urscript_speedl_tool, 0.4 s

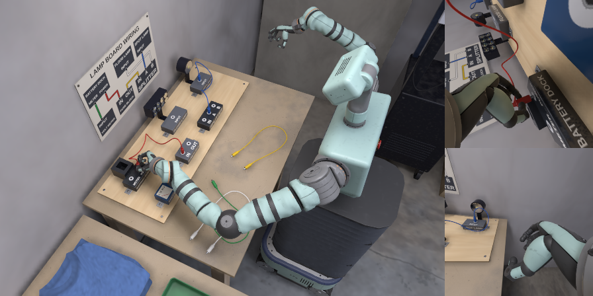R 227 1038 1292, -44 82 -36, -63 0 77, 24, tips 13 14 90, 13 65 92, 5 36 62. L -334 1169 748, -87 50 -2, 4 2 -100, 3, tips 14 -27 91, 15 -46 92, 6 -38 53. Base. Camera 2120, 0 82 58, 100 0 0

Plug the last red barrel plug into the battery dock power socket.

speedl(in_tool([-0.001, 0.000, 0.000, 0.00, 0.00, 0.00]), a=5) # right
rq_move(179) # right
set_thumb([0.000, 0.000, 0.000]) # right
set_index([0.000, 0.000, 0.000]) # right
set_middle([0.000, 0.000, 0.000]) # right
speedl(in_tool([0.011, 0.004, 0.008, 0.00, -0.01, 0.00]), a=5) # left
rq_move(255) # left
set_thumb([0.003, -0.013, -0.015]) # left
set_index([0.002, 0.007, -0.015]) # left
set_middle([0.000, 0.000, 0.000]) # left
set_base([0.000, 0.000, 0.000])
